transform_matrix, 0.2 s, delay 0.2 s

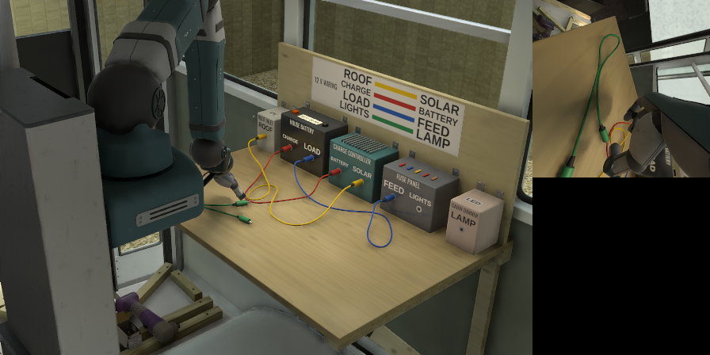R 497 287 41, 56 -17 -81, 29 96 0, 30, tips 16 16 107, 16 78 107, 6 44 74. Base. Camera -416 -890 806, 58 68 -44, 76 -65 1
matrix: -0.775 0.289 0.563 0.497 0.231 0.957 -0.173 0.287 -0.589 -0.004 -0.808 0.041; gripper: 0.030; thumb: 0.016 0.016 0.107; index: 0.016 0.078 0.107; middle: 0.006 0.044 0.074
base: 0.000 0.000 0.000

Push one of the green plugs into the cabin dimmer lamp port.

matrix: -0.774 0.289 0.564 0.496 0.231 0.957 -0.175 0.288 -0.590 -0.005 -0.807 0.034
